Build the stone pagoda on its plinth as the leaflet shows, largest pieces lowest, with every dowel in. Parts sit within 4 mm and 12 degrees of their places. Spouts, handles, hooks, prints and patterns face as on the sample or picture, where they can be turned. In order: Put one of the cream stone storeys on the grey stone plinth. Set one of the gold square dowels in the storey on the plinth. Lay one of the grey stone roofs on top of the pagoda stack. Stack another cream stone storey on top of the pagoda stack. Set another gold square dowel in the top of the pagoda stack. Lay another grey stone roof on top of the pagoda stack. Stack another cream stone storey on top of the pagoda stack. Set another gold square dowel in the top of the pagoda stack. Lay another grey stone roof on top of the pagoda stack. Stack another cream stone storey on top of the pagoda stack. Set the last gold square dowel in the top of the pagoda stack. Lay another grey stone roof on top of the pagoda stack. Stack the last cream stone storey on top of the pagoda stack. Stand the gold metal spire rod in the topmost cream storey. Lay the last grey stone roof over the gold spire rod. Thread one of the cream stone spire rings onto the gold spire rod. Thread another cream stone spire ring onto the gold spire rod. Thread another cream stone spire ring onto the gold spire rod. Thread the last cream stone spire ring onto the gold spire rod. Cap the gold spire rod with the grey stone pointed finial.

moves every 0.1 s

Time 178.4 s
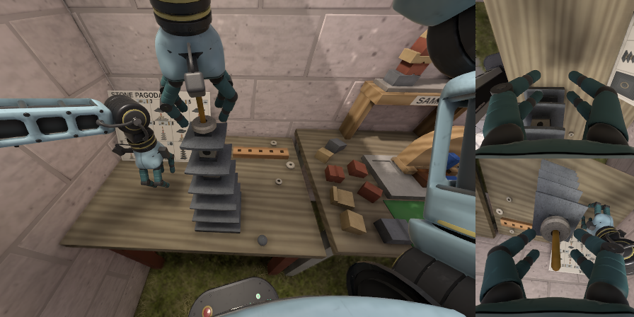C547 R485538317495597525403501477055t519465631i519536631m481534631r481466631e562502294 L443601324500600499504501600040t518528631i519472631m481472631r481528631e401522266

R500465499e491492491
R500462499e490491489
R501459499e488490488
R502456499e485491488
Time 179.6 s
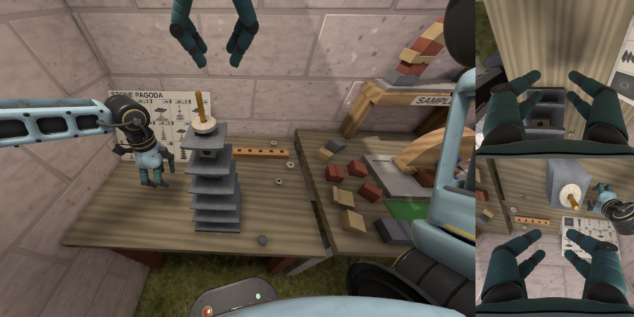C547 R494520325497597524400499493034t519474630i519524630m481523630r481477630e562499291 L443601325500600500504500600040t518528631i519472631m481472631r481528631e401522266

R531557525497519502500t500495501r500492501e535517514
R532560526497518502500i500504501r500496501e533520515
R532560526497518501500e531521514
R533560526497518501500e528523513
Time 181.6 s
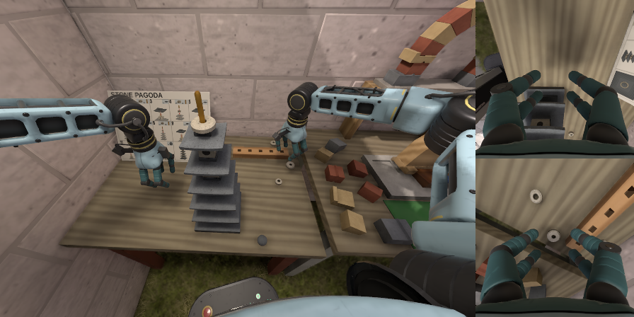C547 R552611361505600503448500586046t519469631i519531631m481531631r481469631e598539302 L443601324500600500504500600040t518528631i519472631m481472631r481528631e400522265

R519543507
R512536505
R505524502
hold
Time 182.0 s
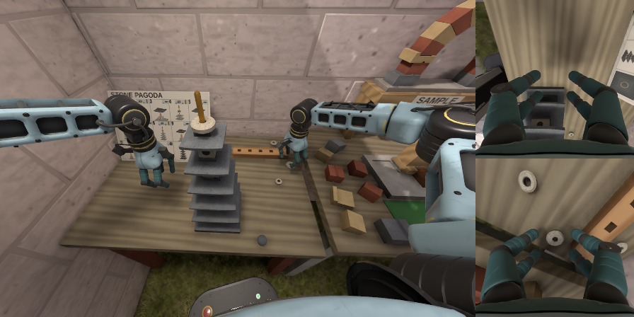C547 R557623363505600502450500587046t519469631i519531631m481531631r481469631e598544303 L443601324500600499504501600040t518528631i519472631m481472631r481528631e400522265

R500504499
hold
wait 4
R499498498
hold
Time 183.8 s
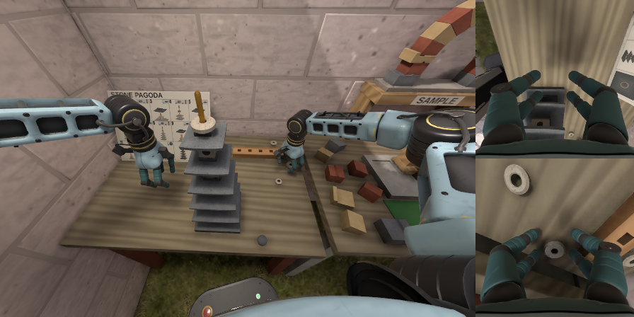C547 R556633363505600503450500587046t519469631i519531631m481531631r481469631e596548304 L443601324500600499504501600040t518528631i519472631m481472631r481528631e400522265

R500507499t500512500i500488500m500488500r500512500
R499503499t500509500i500491500m500491500r500509500
Rt500505499i500492498m500492498r500508498
Rt500508496i500485494m500482494r500518494
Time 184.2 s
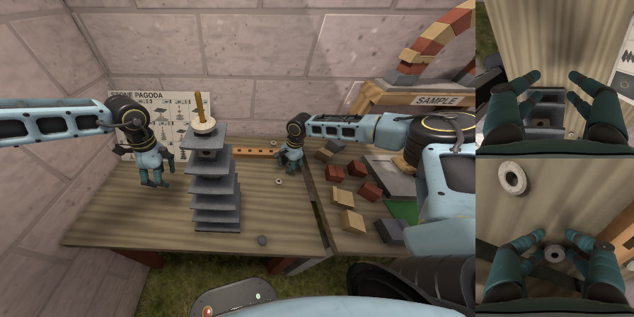C547 R556634363505600503450500587027t519478631i519522631m481526632r481474632e596549305 L443601324500600500504500600040t518528631i519472631m481472631r481528631e400522266

R500501499t500514493i500476489m500472488r500528488
Rt500513494i500478490m500471488r500529488
Rt500507497i500487494m500472488
Rt500502500i500496499
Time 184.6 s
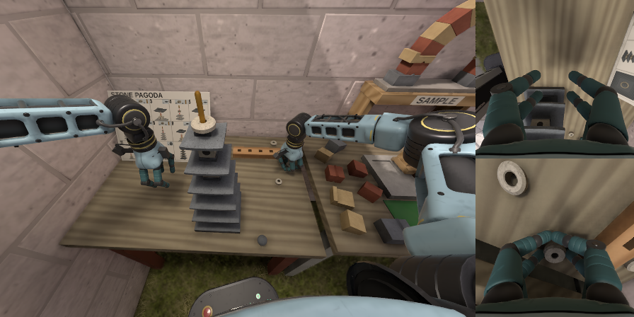C547 R556635363505600503450500587000t519490626i519503624m481524631r481476631e596549305 L443601324500600499504501600040t518528631i519472631m481472631r481528631e400522266

Rt500501500i500499500m500473489r500527489
Rt500501500m500474489
Rt500499501i500502501m500478492r500522492
Rt500492503i500511504m500488496r500512496
Rt500487504i500519506m500497499r500503499
Rt500494502i500508504m500488497r500512497
R500499499t500506498i500493497m500477492r500523492
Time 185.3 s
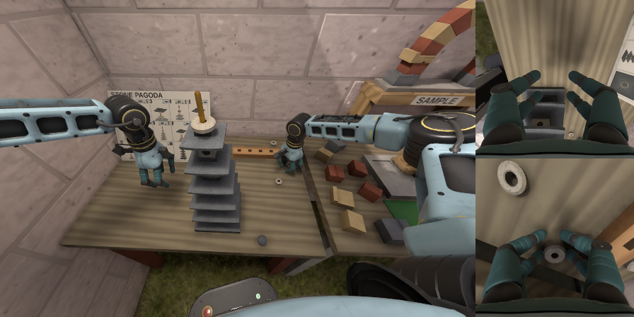C547 R556635363505600503450500587020t519480629i519516629m481525631r481475631e596549305 L443601324500600499504501600040t518528631i519472631m481472631r481528631e400522265

Rt500513495i500483492m500472489r500528489
Ri500484493m500472489r500528489
Rt500505498i500492496
Rt500500501i500499500m500475490r500525490
R500497499t500494503i500508504m500484495r500516495
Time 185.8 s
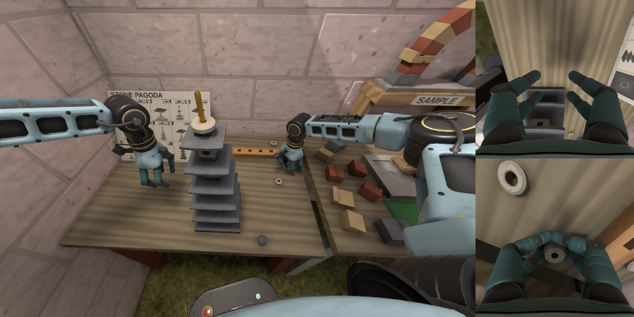C547 R556635363505600503450500587000t519490626i519503623m481524631r481476631e596549305 L443601324500600499504501600040t518528631i519472631m481472631r481528631e400522265

R500492499t500488504i500517506m500495499r500505499
R498482498t500491503i500513505m500491498r500509498
R494469494t500501499i500499499m500481494r500519494
R490458489t500512495i500484493m500472489r500528489
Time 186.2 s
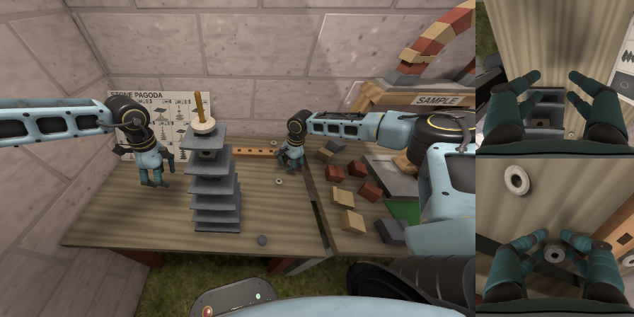C547 R556632363504600503450500587019t519480630i519515629m481525631r481475631e597547304 L443601324500600499504501600040t518528631i519472631m481472631r481528631e400522265

R487454486500498500500i500483492m500472489r500528489
R485453483500494500500i500489495e505481493
R483450481500488500500t500501500i500497499m500473489r500527489
R480445479500483500500t500495502i500507503m500483494r500517494
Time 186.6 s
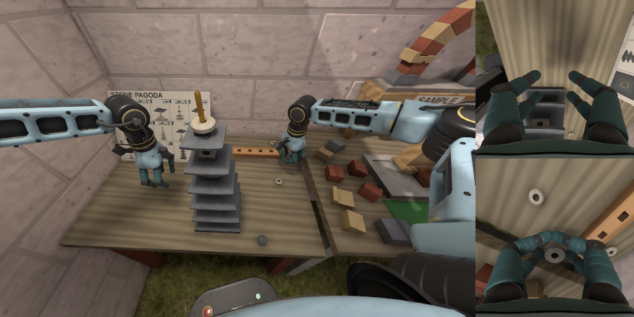C547 R551615358504600504445499584000t519490626i519503624m481524631r481476631e600542301 L443601324500600499504501600040t518528631i519472631m481472631r481528631e400522265

R477440476499482499500t500489504i500516506m500493498r500507498
R476437474499483499500t500488504i500518506m500496499r500504499
R475436474499484500500t500498501i500504502m500486496r500514496
R475435473499485500500t500509496i500488494m500475491r500525491e494478497
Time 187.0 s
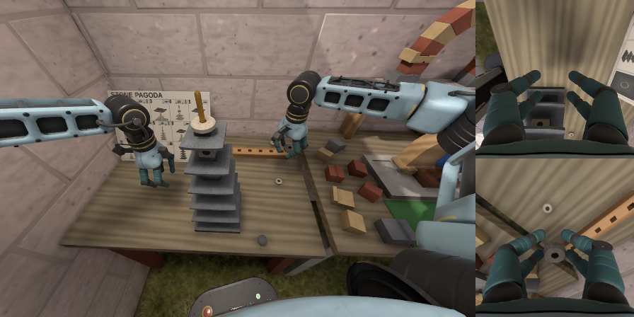C547 R544596350504600505430499572021t519479630i519517629m481525631r481475631e601536298 L443601324500600499504501600040t518528631i519472631m481472631r481528631e400522265

R475435473499485500500t500514495i500480491m500471489r500529489e491475497
R475435473500485500500t500510496i500485493e488473498
R474435473500485500500t500504499i500493497
R474435473500485500500t500498501i500502502m500478492r500522492
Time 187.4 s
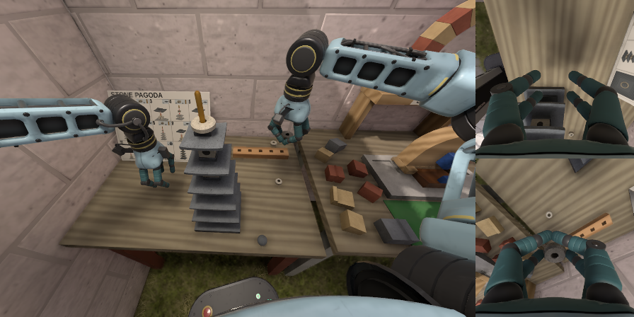C547 R536575342503600505420499559000t519490626i519503623m481524631r481476631e598528297 L443601324500600499504501600040t518528631i519472631m481472631r481528631e400522265

R473435473499485500500t500492503i500511505m500488497r500512497
R472436473499484500500t500487504i500519506m500497499r500503499
R470437472499483500500t500492503i500512504m500491498r500509498e473471499
R468439471500482500500t500503499i500496498m500481494r500519494e470470498
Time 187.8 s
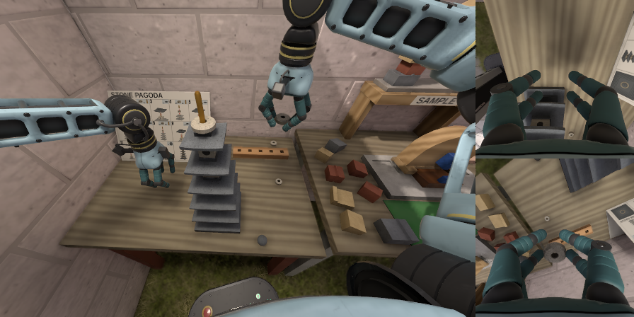C547 R527554334502600505411499545020t519480630i519516629m481525631r481475631e592520297 L443601324500600499504501600040t518528631i519472631m481472631r481528631e400522266

R464441470500481500500t500513495i500481492m500471489r500529489e466470498
R461444470500481500500i500482492e462472498
R457447470500480500500i500489495e458471496
R455450470500479500500t500501500i500498500m500474490r500526490e455469491
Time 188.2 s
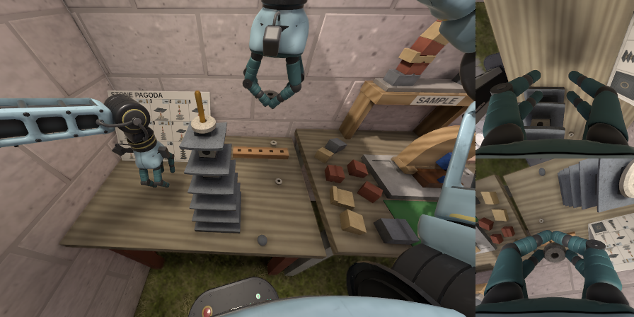C547 R515536325501600506403500525000t519490626i519502623m481524631r481476631e581510296 L443601324500600499504501600040t518528631i519472631m481472631r481528631e400522266

R452454470500477500500t500495503i500508504m500483495r500517495e452471489
R453460471500476500500t500488504i500517506m500494498r500506498e452477490
R456467473500476501500t500488504i500518506m500496499r500504499e455484492
R462475477500476501500t500497500i500504501m500487496r500513496
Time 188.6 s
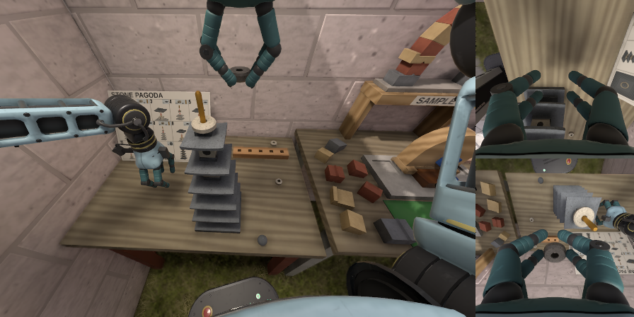C547 R500522316500600506400500499018t519480630i519515629m481525631r481475631e566502293 L443601324500600499504501600040t518528631i519472631m481472631r481528631e401522266

R469482481500480501500t500509497i500488495m500477492r500523492
R474489484500485500500t500514495i500480491m500472489r500529489
R476499485500491500500m500472489r500528489
R478509486t500504498i500493496
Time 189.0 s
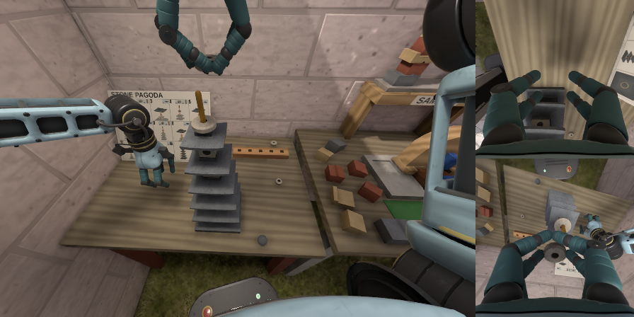C547 R491518310499600505402500480000t519490626i519503623m481525631r481476631e556500291 L443601324500600499504501600040t518528631i519472631m481472631r481528631e401522266

R484515490t500500499i500499500m500474490r500525490
R492517494t500494502i500508504m500484495r500516495
Rt500488504i500517507m500494499r500505499
R501506499500500501500t500488504i500518506m500496499r500504499
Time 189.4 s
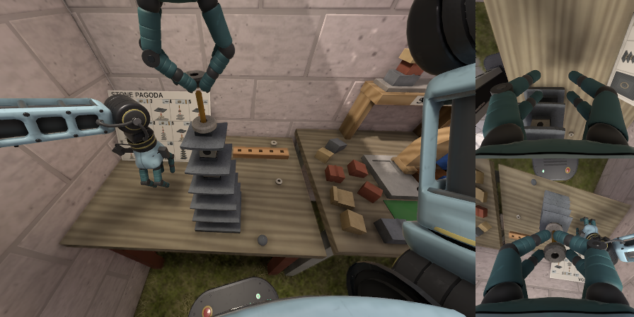C547 R486522308499600505402500479008t519485628i519508626m481525631r481475631e555501293 L443601324500600499504500600040t518528631i519472631m481472631r481528631e401522266

Rt500499501i500503501m500485496r500515496
Rt500511496i500486493m500475490r500526490
Rt500514494i500480490m500471488r500529488
Rt500510496i500485493
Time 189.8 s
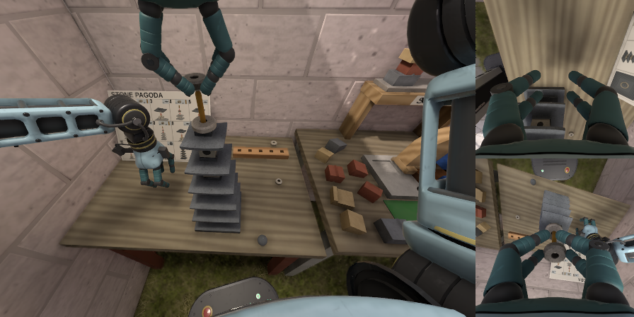C547 R486523308498600505402499479000t519489626i519505624m481524631r481476631e555501293 L443601324500600500504500600040t518528631i519472631m481472631r481528631e401522266

Rt500503499i500494498m500473489r500527489
Rt500498501i500503502m500478492r500522492
R502500499t500492503i500512505m500488497r500512497
Rt500487504i500519506m500497499r500503499
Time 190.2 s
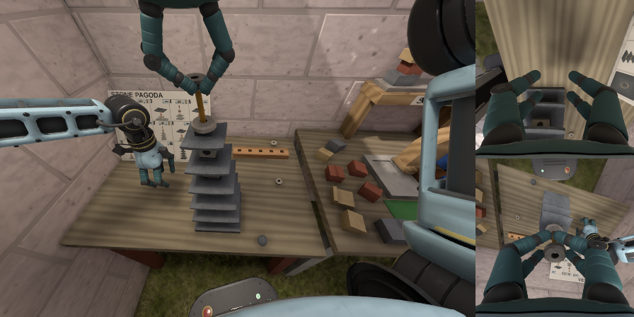C547 R486523308498600505402499479006t519486628i519508626m481525631r481475631e555501293 L443601324500600499504501600040t518528631i519472631m481472631r481528631e401522266

R502500499t500492503i500511504m500491498r500509498
Rt500504499i500495498m500480494r500520494
Rt500514495i500481492m500471489r500529489
hold
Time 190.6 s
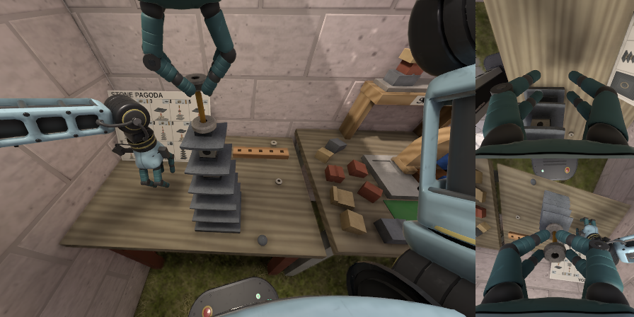C547 R487523308498600505402499479000t519489627i519505625m481524631r481476631e556501293 L443601324500600499504501600040t518528631i519472631m481472631r481528631e401522266

Rt500506497i500490495
R501500499t500501500i500498500m500474490r500526490
R501502498501500500500t500494503i500507504m500483495r500517495e501498498
R501504498501501500500t500488504i500516506m500494498r500506498
R501507498t500488504i500517506m500496499r500504499
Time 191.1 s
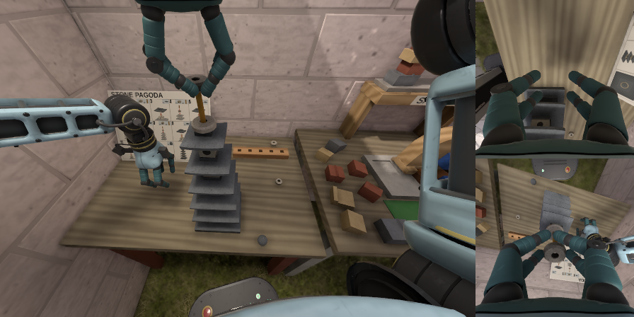C547 R487524308498600506402500479007t519485628i519508627m481525631r481475631e556501292 L443601324500600499504501600040t518528631i519472631m481472631r481528631e401522266

R501510498t500498500i500505501m500487496r500513496
R501515499t500509497i500489495m500477492r500523492
R501519499t500514495i500481491m500471489r500529489
R501522499t500510496m500472489r500528489
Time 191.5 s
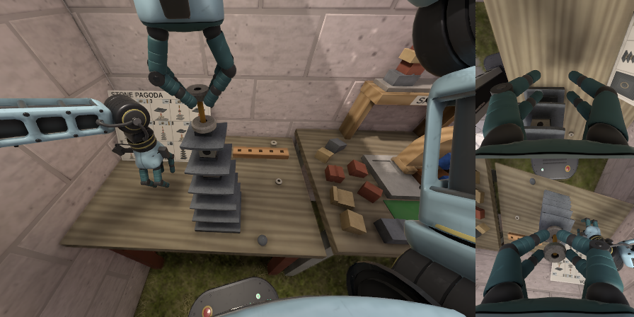C547 R487528308498600506402500479003t519488627i519507625m481524631r481476631e558502294 L443601324500600499504500600040t518528631i519472631m481472631r481528631e401522266

R501523499t500504498i500493496
R501523499t499500500i500499500m500475490r500525490e507505505
R501522498t500494502i500508504m500484495r500516495
R501517498t500488504i500517507m500495499r500505499
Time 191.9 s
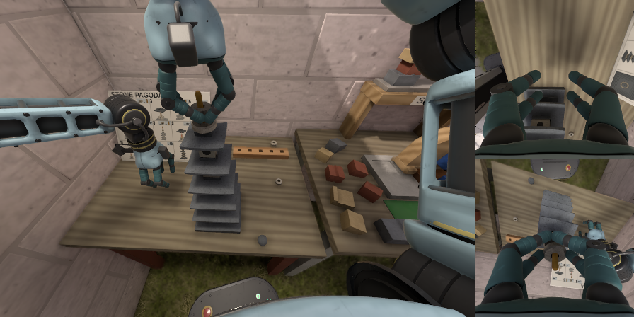C547 R487536308499600506402500479000t518489627i519504624m481525631r481475631e560503295 L443601324500600499504501600040t518528631i519472631m481472631r481528631e401522266

R501511499t500488504i500517506m500496499r500504499
Rt500498501i500503501m500486496r500514496
R501502499t500510496i500486494m500475491r500525491
Rt500514495i500480491m500471489r500529489
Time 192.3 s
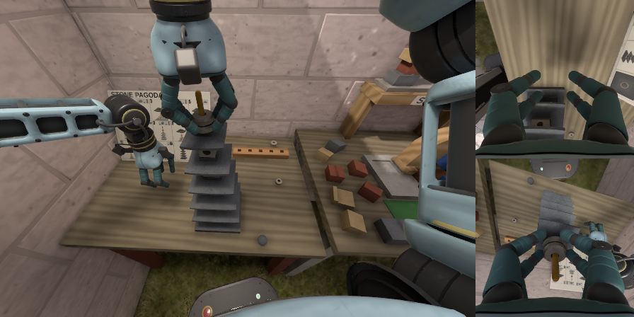C547 R487539308498600506402500480014t519483629i519513628m481525631r481475631e561504296 L443601324500600500504500600040t518528631i519472631m481472631r481528631e401522266

Rt500510496i500485493r500528489
Rt500504499i500494497m500473489
Rt500499500i500501500m500476491r500524491
Rt500496501i500505502m500480493r500519493
Rt500488504i500516506m500493498r500507498
